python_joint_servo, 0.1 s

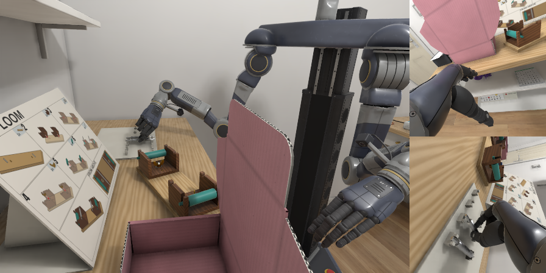R joints 51 26 4 90 47 -96 -113, 459 -474 36, 53 -31 -79, 51 86 0, 1, tips 15 36 125, 16 59 125, 7 44 66, -10 41 58, -21 40 53. L joints 35 7 -1 113 45 -88 -31, 442 257 48, 18 -31 -93, -95 20 -25, 96, tips 15 12 123, 21 -106 124, 4 -106 125, -13 -107 122, -28 -104 102. Torso joints 520. Base. Camera 926 368 391, -66 -67 -34, -72 69 3
right.servo_j([0.884, 0.450, 0.077, 1.570, 0.821, -1.669, -1.977])
right.gripper.move(0.001)
right.move_thumb(0.015, 0.036, 0.125)
right.move_index(0.016, 0.059, 0.125)
right.move_middle(0.007, 0.044, 0.066)
right.move_ring(-0.010, 0.041, 0.058)
right.move_little(-0.021, 0.040, 0.053)
left.servo_j([0.608, 0.122, -0.014, 1.980, 0.787, -1.539, -0.534])
left.gripper.move(0.096)
left.move_thumb(0.015, 0.012, 0.123)
left.move_index(0.021, -0.106, 0.124)
left.move_middle(0.004, -0.106, 0.125)
left.move_ring(-0.013, -0.107, 0.122)
left.move_little(-0.028, -0.104, 0.102)
torso.move(0.520)
base.move(0.000, 0.000, 0.000)

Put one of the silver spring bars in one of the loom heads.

right.servo_j([0.859, 0.470, 0.070, 1.628, 0.831, -1.711, -1.905])
right.gripper.move(0.000)
right.move_thumb(0.016, 0.044, 0.122)
right.move_index(0.017, 0.051, 0.123)
right.move_middle(0.007, 0.044, 0.064)
right.move_little(-0.021, 0.041, 0.052)
